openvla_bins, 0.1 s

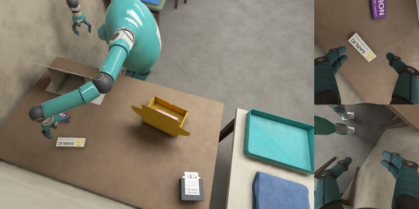R -559 -555 1386, -4 48 88, -96 22 -17, 71, tips 0 -44 145, 12 43 146, -12 44 147. L -539 131 1000, -12 39 91, 69 -62 36, 94, tips 0 56 146, 12 -55 147, -12 -55 147. Base. Camera 1146, 5 -47 -88

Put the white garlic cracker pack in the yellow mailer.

128 128 128 128 128 128 144 128 128 128 128 128 128 128 128 128 129 136 135 127 120 108 191 128 128 128 128 128 128 128 128 128 128 128 128
